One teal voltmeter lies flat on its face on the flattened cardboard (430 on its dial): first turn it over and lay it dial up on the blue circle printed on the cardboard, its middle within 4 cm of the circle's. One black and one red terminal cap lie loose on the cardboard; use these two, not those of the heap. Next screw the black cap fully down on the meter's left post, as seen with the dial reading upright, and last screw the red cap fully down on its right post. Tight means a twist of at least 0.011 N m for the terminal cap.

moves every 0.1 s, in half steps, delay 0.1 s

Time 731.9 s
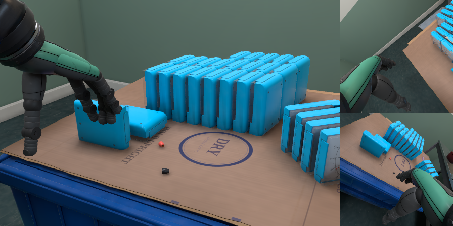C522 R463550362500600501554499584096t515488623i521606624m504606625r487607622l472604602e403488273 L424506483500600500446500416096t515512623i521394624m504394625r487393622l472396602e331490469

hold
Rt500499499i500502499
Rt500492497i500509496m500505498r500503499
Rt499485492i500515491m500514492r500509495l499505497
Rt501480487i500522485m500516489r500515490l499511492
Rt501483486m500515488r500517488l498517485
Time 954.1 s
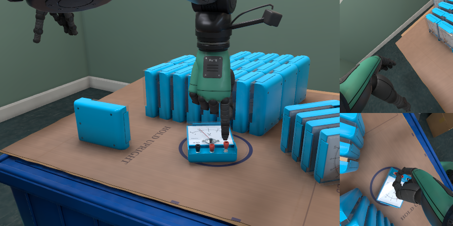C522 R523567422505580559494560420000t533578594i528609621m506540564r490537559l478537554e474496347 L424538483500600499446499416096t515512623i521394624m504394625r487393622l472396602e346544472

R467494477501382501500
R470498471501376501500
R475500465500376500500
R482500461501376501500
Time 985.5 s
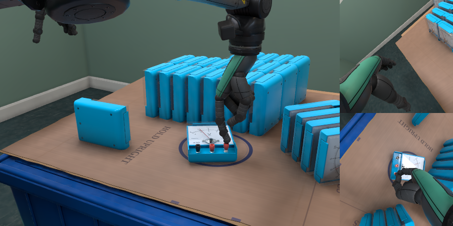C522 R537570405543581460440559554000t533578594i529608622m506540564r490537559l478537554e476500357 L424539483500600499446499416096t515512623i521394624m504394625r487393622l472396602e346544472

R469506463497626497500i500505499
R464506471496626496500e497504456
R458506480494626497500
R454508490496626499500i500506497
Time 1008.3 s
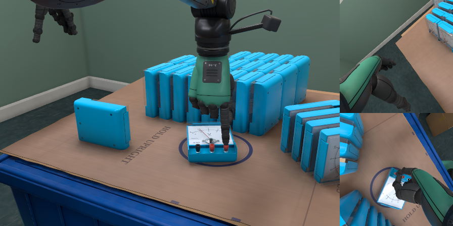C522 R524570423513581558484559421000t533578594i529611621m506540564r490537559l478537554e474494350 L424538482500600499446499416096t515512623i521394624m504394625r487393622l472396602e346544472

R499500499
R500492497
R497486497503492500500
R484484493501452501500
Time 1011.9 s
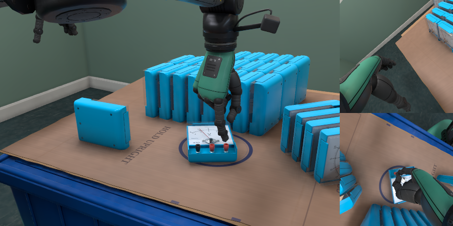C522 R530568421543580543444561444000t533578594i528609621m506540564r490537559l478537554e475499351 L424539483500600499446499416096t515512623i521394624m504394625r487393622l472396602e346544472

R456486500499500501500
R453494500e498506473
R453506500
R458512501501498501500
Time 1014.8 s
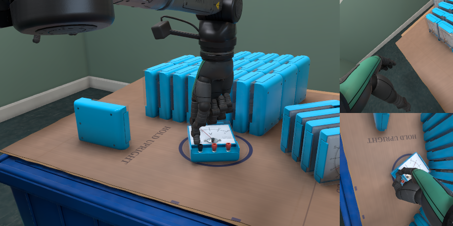C522 R516571399507581441489559580000t533578594i528609621m506540564r490537559l478537554e474502340 L424538483500600499446499416096t515512623i521394624m504394625r487393622l472396602e346545472

R477508486497580497500
R474508489494578497500i497501500
R473508494494578497500i498502500
R473508496496578499500
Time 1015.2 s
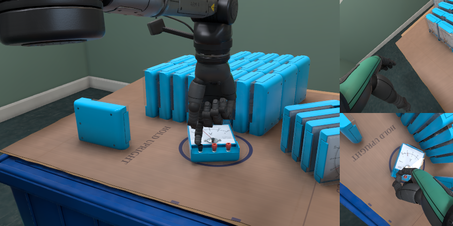C522 R509571398472581448537559572000t533578594i527609622m506540564r490537559l478537554e473504334 L424538483500600499446499416096t515512623i521394624m504394625r487393622l472396602e346545472

R475508501496580499500
R475508503494580500500i499502499
R475508509494578500500
R475508512496578502500
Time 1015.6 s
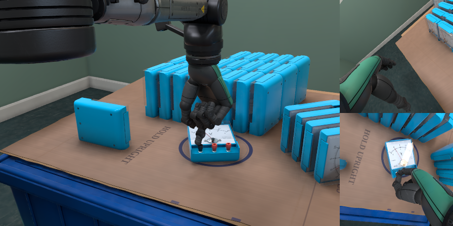C522 R503571400452581467566559547000t533578594i528610621m506540564r490537559l478537554e471506330 L424538483500600499446499416096t515512623i521394624m504394625r487393622l472396602e346545472

R478508515496578502500
R481508517496578504500
R485510519496578504500i498500500
R488510522496578504500
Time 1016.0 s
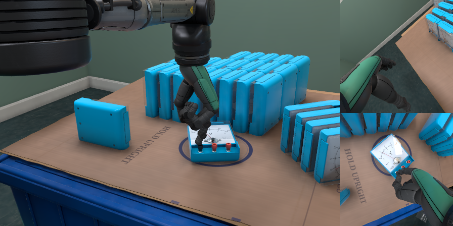C522 R499571407441581501581559502000t533578594i530611621m506540564r490537559l478537554e471507329 L424538483500600499446499416096t515512623i521394624m504394625r487393622l472396602e346545472

R489510523496580504500i498499501
R494510524496580504500i497499501
R496510524497578503500i496499501e507494513
R499510524499578504500e507492515
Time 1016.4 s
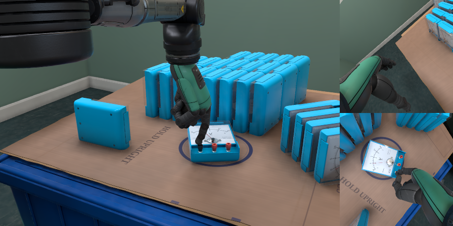C522 R499571413448581528573559464000t533578594i530610622m506540564r490537559l478537554e471506330 L424539483500600499446499416096t515512623i521394624m504394625r487393622l472396602e346545472

R505510524499578504500e508490518
R508508524499578507500i495501499e509484522
R510510521500578506500e509488522
R515510519500580506500i496501499e506486525
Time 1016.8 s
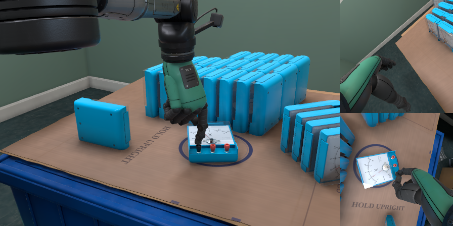C522 R502571419473581553539559429000t533578594i529609621m506540564r490537559l478537554e472503334 L424538483500600499446499416096t515512623i521394624m504394625r487393622l472396602e346545472

R519508518502580504500e508486527
R519508515502574504500e506488525
R513508510502554504500i496500500e505494518
R507508504502534504500
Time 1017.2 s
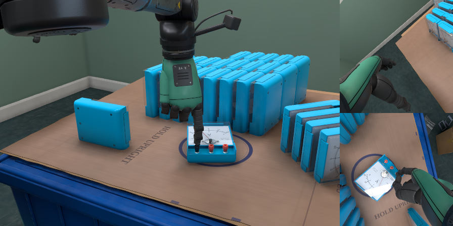C522 R507571422497581559507559420000t533578594i528609621m506540564r490537559l478537554e474501339 L424538483500600499446499416096t515512623i521394624m504394625r487393622l472396602e346544472

R506508503503522503500
R506508503503520503500i497501500
R506508503503518503500i498501500
R506508503503518503500
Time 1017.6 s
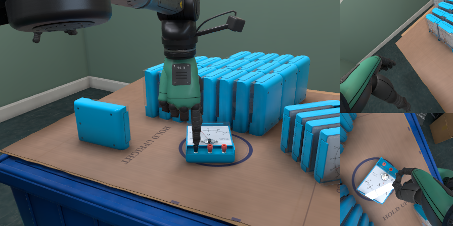C522 R508571422505581559495559419000t533578594i527608622m506540564r490537559l478537554e474500340 L424538482500600499446499416096t515512623i521394624m504394625r487393622l472396602e346545472

R496512510504516504500i499502500e500486514
R492516514503514506500i499503500e495444534
R503512503503516503500i498503500e485416539
R511510494504514501500i495502500e486442520
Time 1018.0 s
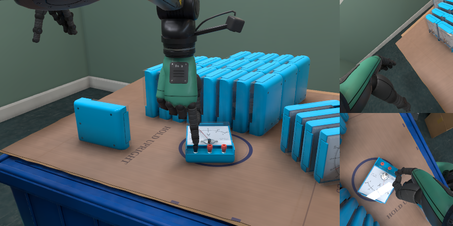C522 R509571424511581557487558420000t533578594i531610622m506540564r490537559l478537554e472489347 L424538482500600499446499416096t515512623i521394624m504394625r487393622l472396602e346544472

Re494484500
Ri497502499
hold
hold
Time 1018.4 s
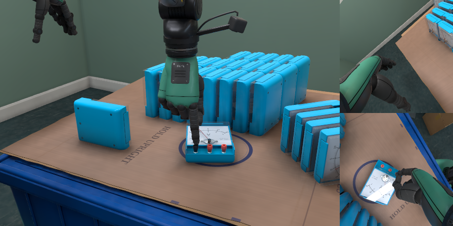C522 R510571423512581557484559420000t533578594i528608623m506540564r490537559l478537554e471486347 L424538482500600499446499416096t515512623i521394624m504394625r487393622l472396602e346544472

R499506499i498504498
R500502497
R500500497i498505498
R499496499i499506498
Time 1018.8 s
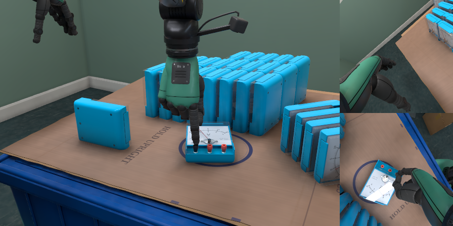C522 R510571423512581558484559421000t533578594i527608622m506540564r490537559l478537554e471487346 L424539483500600499446499416096t515512623i521394624m504394625r487393622l472396602e346544472

R499492499
R494488497503488500500
R481490491501446501500i501499500
R470494485500406500500i502497501
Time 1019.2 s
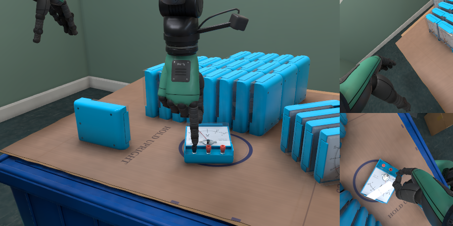C522 R507569421497580560503560420000t533578594i527613620m506540564r490537559l478537554e471487343 L424538483500600499446499416096t515512623i521394624m504394625r487393622l472396602e346544472

R467500477500386500500i502497501
R471502472500384500500
R477502467500384503500
R482502464500382503500
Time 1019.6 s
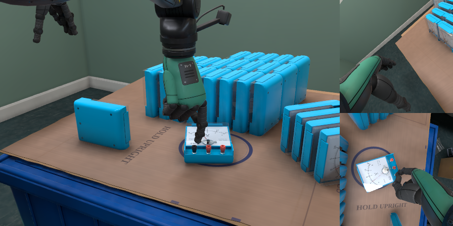C522 R500569415454580539561560448000t533578594i529610621m506540564r490537559l478537554e471494334 L424538483500600499446499416096t515512623i521394624m504394625r487393622l472396602e346544472

R492502459500382500500
R498502462500396500500
R499500477500438500500
hold
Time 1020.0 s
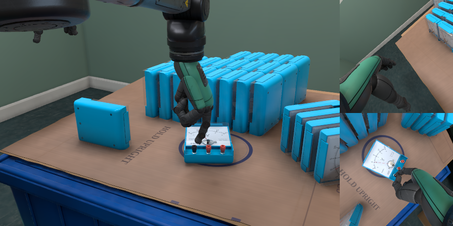C522 R499569407440580508579560490000t533578594i529610621m506540564r490537559l478537554e470499330 L424538483500600499446499416096t515512623i521394624m504394625r487393622l472396602e346544472

hold
R494504497
R489506495
R490508496
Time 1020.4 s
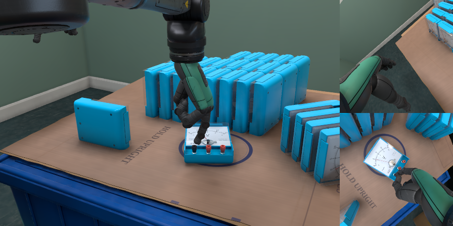C522 R497570407440580507579560491000t533578594i529610621m506540564r490537559l478537554e470500329 L424539483500600499446499416096t515512623i521394624m504394625r487393622l472396602e346544472

R494508500
R497510500
R496510502499502501500
R494510506500518503500
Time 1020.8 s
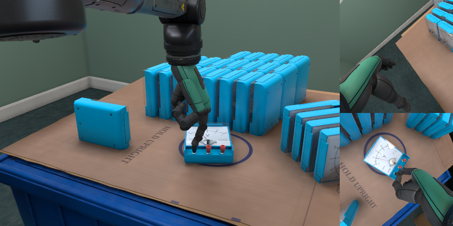C522 R497571407442581507580559490000t533578594i528610621m506540564r490537559l478537554e470500329 L424538482500600499446499416096t515512623i521394624m504394625r487393622l472396602e346544472

R493510513500536503500i501500500
R493510516499548504500
R495510517499550504500
R498510517500550506500
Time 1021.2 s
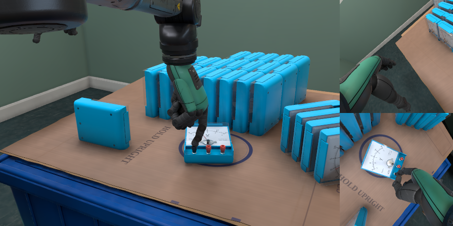C522 R497571411447581524574558467000t533578594i529610621m506540564r490537559l478537554e470498331 L424538482500600499446499416096t515512623i521394624m504394625r487393622l472396602e346544472

R500510517502550504500
R500510517502550504500
R500510517502548504500
R503510517502548507500
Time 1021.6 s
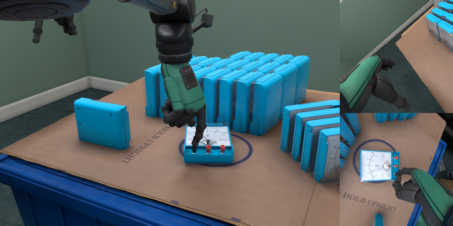C522 R498571415459581541559558444000t533578594i529610621m506540564r490537559l478537554e471495333 L424538482500600499446499416096t515512623i521394624m504394625r487393622l472396602e346544472

R506510517503550506500
R507510515503550506500
R507512515502550504500
R509512514502550504500
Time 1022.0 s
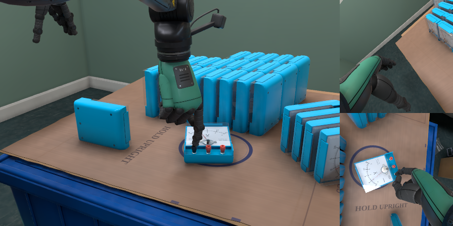C522 R501571419475581553536558427000t533578594i530611621m506540564r490537559l478537554e471491338 L424538482500600499446499416096t515512623i521394624m504394625r487393622l472396602e346544472

R509510511504546504500i498498501
R507508507504530504500
R502508504
Ri497498501
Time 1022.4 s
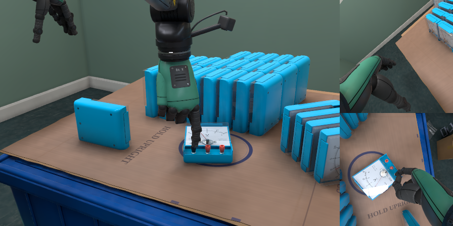C522 R503571420487581557520558421000t533578594i530610621m506540564r490537559l478537554e471490340 L424538482500600499446499416096t515512623i521394624m504394625r487393622l472396602e346544472

R497508503504502504500
hold
Ri497498501
hold
R497504500i496498501
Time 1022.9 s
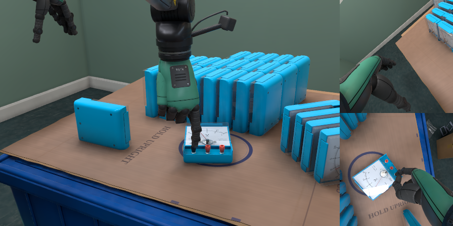C522 R503571420487581557519559421000t533578594i530610621m506540564r490537559l478537554e471490340 L424538482500600499446499416096t515512623i521394624m504394625r487393622l472396602e346544472

R497498500
R497494500
R499492499
R499492499501500501500
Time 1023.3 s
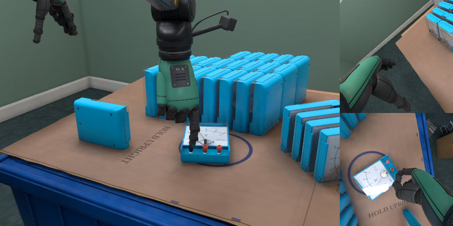C522 R503570420486580558518560422000t533578594i526609622m506540564r490537559l478537554e471490339 L424539483500600499446499416096t515512623i521394624m504394625r487393622l472396602e346544472

Ri502501500
hold
Ri502501499
hold
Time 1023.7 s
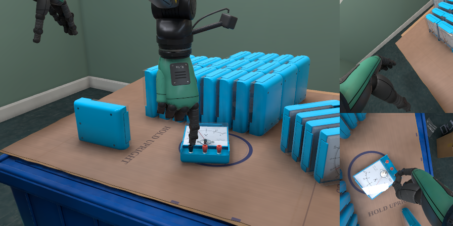C522 R503570420486580558518560422000t533578594i528610622m506540564r490537559l478537554e471490339 L424538483500600499446499416096t515512623i521394624m504394625r487393622l472396602e346544472

R500500500
R496502502
R490504504
R489506506
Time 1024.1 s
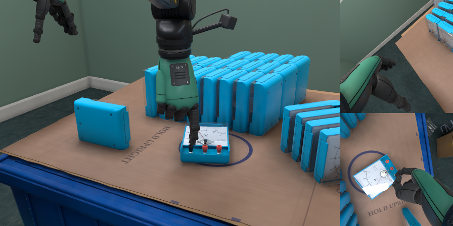C522 R502570421486580558518560422000t533578594i528610621m506540564r490537559l478537554e471490339 L424538483500600499446499416096t515512623i521394624m504394625r487393622l472396602e346544472

R493508504
R497510503
R499512501i500499501
R502512504501508501500
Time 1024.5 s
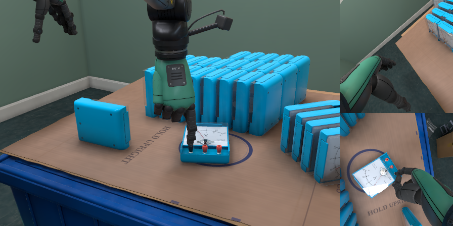C522 R501571421487581558519559421000t533578594i529610621m506540564r490537559l478537554e471489340 L424538482500600499446499416096t515512623i521394624m504394625r487393622l472396602e346544472

R506512506501522501500
R510512507503532503500
R512512508504538501500
R513512507504538501500i499499500
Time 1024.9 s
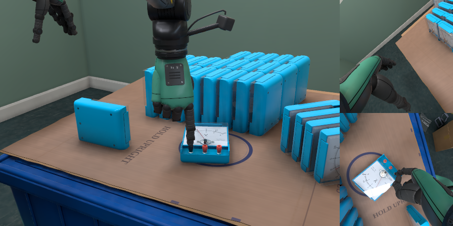C522 R504571422499581558504558419000t533578594i529610621m506540564r490537559l478537554e471488343 L424538482500600499446499416096t515512623i521394624m504394625r487393622l472396602e346545472

R513512507506538503500
R511512505506530503500
R506512503506516503500
hold
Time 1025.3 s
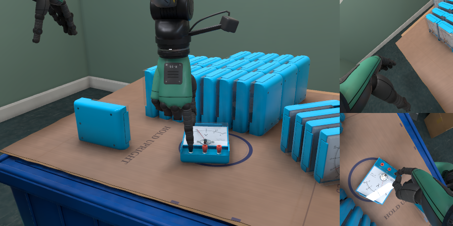C522 R506571423510581557488558420000t533578594i530610621m506540564r490537559l478537554e471486346 L424538482500600499446499416096t515512623i521394624m504394625r487393622l472396602e346544472

Ri498498501
hold
R501510501i497498501
R501506499
R501504499
R500500500
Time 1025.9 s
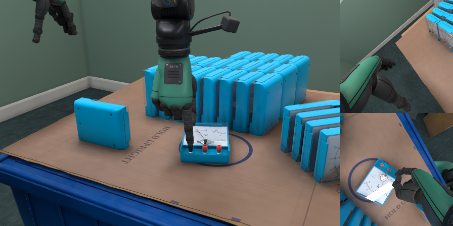C522 R506571422510581558487559420000t533578594i529609621m506540564r490537559l478537554e471487345 L424539483500600499446499416096t515512623i521394624m504394625r487393622l472396602e346545472

R500494500i498499501
R500488500
R494482494503476500500i501501500
R481480488501428501500
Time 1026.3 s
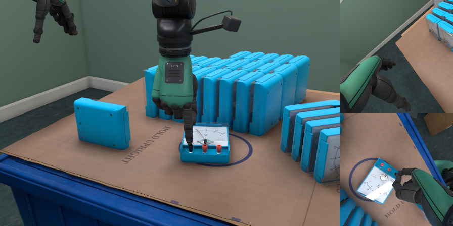C522 R506569423509580559488560421000t533578594i527609622m506540564r490537559l478537554e471487342 L424539483500600499446499416096t515512623i521394624m504394625r487393622l472396602e346544472

R475486479501392501500
R477494472500378500500i501501499
R484500465500376500500
R491500461499376501500
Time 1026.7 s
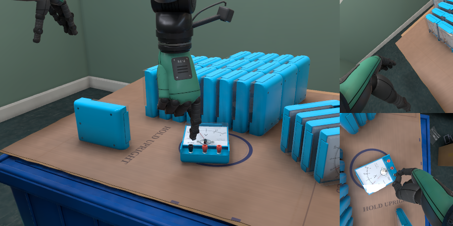C522 R500567417466580550545560434000t533578594i529610622m506540564r490537559l478537554e471494333 L424538482500600499446499416096t515512623i521394624m504394625r487393622l472396602e346544472

R500502456499376501500
R509502456500376500500
R519502457501376501500
R527500460501376501500
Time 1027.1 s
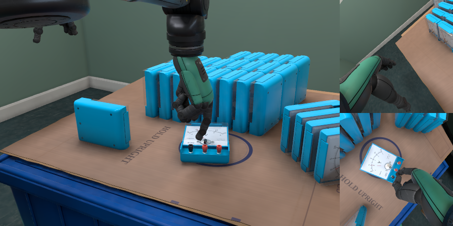C522 R501567406440580500580560501000t533578594i529610621m506540564r490537559l478537554e470498330 L424538483500600499446499416096t515512623i521394624m504394625r487393622l472396602e346544472

R534500464499376501500
R540500472500376500500
R546502480501374501500
R551502487501374501500
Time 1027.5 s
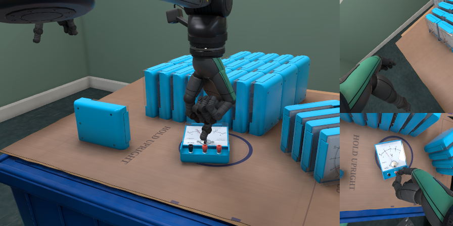C522 R508567398457580458557560556000t533578594i529610621m506540564r490537559l478537554e472495336 L424538483500600499446499416096t515512623i521394624m504394625r487393622l472396602e346544472

R552502497501376501500
R552500506501376501500
R549500516503376500500
R544502523503376500500
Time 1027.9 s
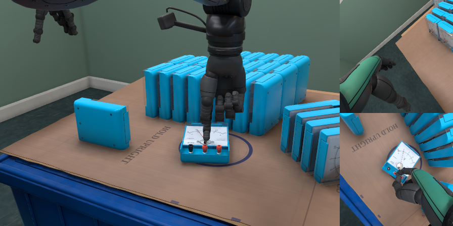C522 R521568398505580440492560579000t533578594i529610621m506540564r490537559l478537554e474494346 L424539483500600499446499416096t515512623i521394624m504394625r487393622l472396602e346544472

R538502530501376501500
R532502536500376500500
R522500540501376501500
R514500541501376501500
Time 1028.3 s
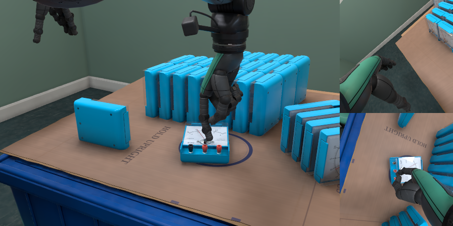C522 R530568406549580465434560545000t533578594i529610621m506540564r490537559l478537554e474494352 L424539483500600499446499416096t515512623i521394624m504394625r487393622l472396602e346544472

R504500540501376501500
R494502538501376501500
R487500534501376501500
R480500530501376501500
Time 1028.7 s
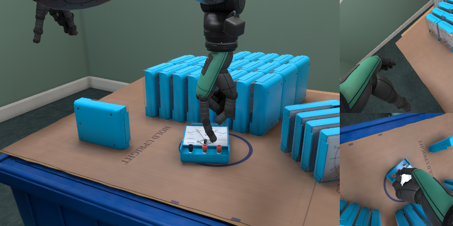C522 R530568417555580522426560470000t533578594i529610621m506540564r490537559l478537554e475495352 L424539483500600499446499416096t515512623i521394624m504394625r487393622l472396602e346544472

R481500520501402501500
R489500509500448500500
hold
hold
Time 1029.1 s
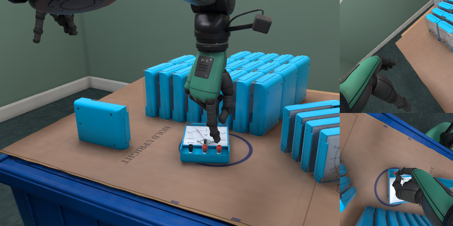C522 R527569420540580544447560440000t533578594i529610621m506540564r490537559l478537554e475496349 L424539483500600499446499416096t515512623i521394624m504394625r487393622l472396602e346544472

hold
R503510500
R507520498501508501500
R515518493501536501500
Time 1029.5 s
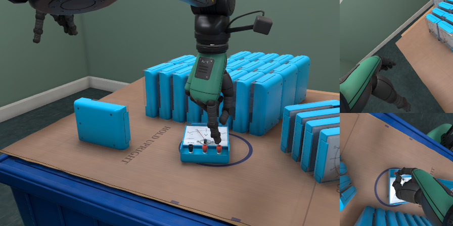C522 R527570420541580544445560442000t533578594i529610621m506540564r490537559l478537554e475496350 L424539483500600499446499416096t515512623i521394624m504394625r487393622l472396602e346544472

R524508487501568499500
R526508481500586497500
R525508477500590497500
R522508471501590499500
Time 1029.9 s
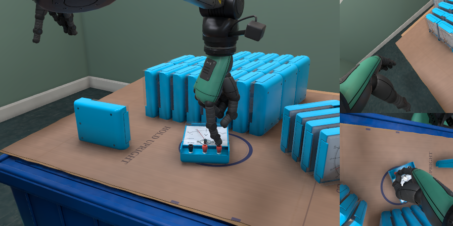C522 R532570416557580516423560477000t533578594i529608622m506540564r490537559l478537554e475496354 L424539483500600499446499416096t515512623i521394624m504394625r487393622l472396602e346545472

R518508467501592499500
R510508466500592497500
R506508464498590496500i500503499
R502508463498590496500
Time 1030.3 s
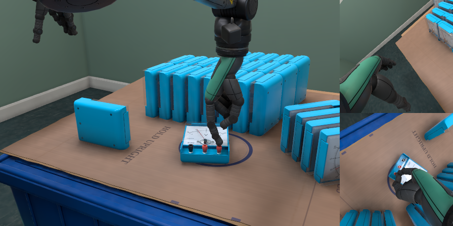C522 R535571407554581475427559534000t533578594i528608622m506540564r490537559l478537554e475496356 L424539483500600499446499416096t515512623i521394624m504394625r487393622l472396602e346544472

R496508463500590497500
R492508465497590497500i501504499
R486508468497592497500i501505499
R481508471497592497500
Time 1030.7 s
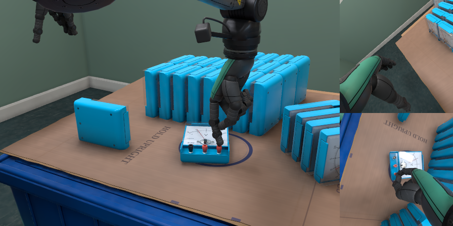C522 R531570400528581448461559571000t533578594i528608622m506540564r490537559l478537554e475495353 L424539483500600499446499416096t515512623i521394624m504394625r487393622l472396602e346544472

R477508472497590497500i502505498
R473508477496590499500
R468508481496590499500i502505498
R466508487494590500500i502505498
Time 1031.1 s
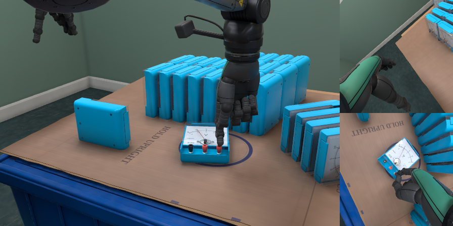C522 R525570396497581442504558581000t533578594i528609622m506540564r490537559l478537554e474495346 L424539483500600499446499416096t515512623i521394624m504394625r487393622l472396602e346545472

R464508491494590500500
R465510497494592500500i502505498
R465510502494590500500
R468510508494590503500
